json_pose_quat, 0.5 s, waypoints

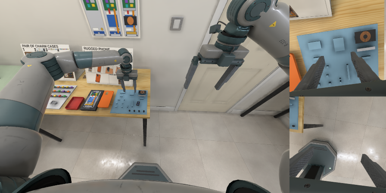R 467 -235 1088, 0 0 -100, 0 -100 0, 128. L 643 141 869, -1 0 -100, 0 -100 0, 70. Base. Camera 134 3 1379, 66 3 -75, 5 -100 0
{"right": {"position": [0.467, -0.235, 1.088], "rotation": [0.001, -1.000, 0.000, 0.001], "gripper": 0.128}, "left": {"position": [0.643, 0.141, 0.869], "rotation": [0.001, -1.000, 0.000, 0.003], "gripper": 0.070}, "base": [0.000, 0.000, 0.000]}

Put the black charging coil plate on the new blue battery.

{"right": {"position": [0.467, -0.236, 1.088], "rotation": [0.001, -1.000, 0.000, 0.000]}, "left": {"position": [0.681, 0.050, 0.836], "rotation": [0.002, -1.000, 0.002, 0.001]}}
